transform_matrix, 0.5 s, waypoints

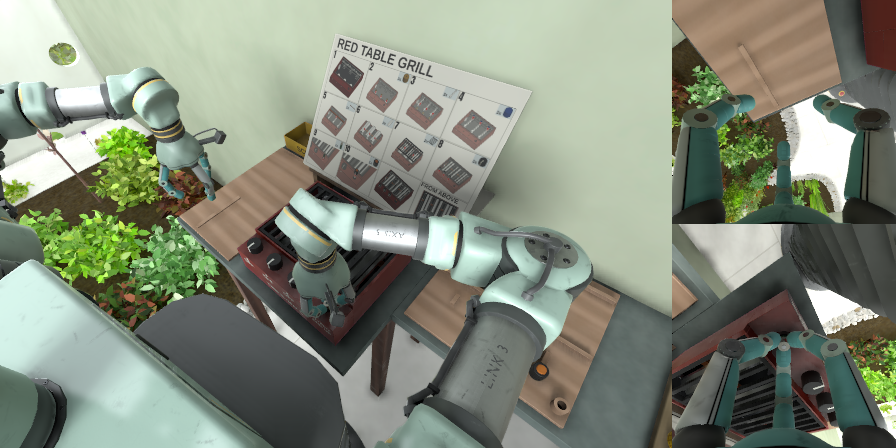R 333 4 98, 0 0 -100, -35 94 0, 8, tips 0 -13 146, 11 6 146, -10 5 146. L 411 420 140, 0 0 -100, -11 -99 0, 74, tips 0 45 147, 39 -22 146, -39 -23 146. Base. Camera 117 -200 676, 51 39 -77, 54 -84 -7
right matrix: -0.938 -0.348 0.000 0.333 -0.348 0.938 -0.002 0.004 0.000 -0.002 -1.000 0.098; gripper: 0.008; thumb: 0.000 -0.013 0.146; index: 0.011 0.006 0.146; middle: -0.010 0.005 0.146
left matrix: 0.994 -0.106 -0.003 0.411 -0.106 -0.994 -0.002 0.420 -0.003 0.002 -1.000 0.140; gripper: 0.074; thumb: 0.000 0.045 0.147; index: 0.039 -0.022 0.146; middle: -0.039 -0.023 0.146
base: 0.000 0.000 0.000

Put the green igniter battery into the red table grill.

right matrix: -0.938 -0.348 0.001 0.333 -0.348 0.938 -0.002 0.004 0.000 -0.002 -1.000 0.098; gripper: 0.018; thumb: 0.000 -0.017 0.146; index: 0.014 0.008 0.146; middle: -0.014 0.007 0.146
left matrix: 0.994 -0.107 -0.003 0.412 -0.107 -0.994 -0.002 0.419 -0.003 0.002 -1.000 0.140; index: 0.040 -0.022 0.147; middle: -0.038 -0.022 0.146
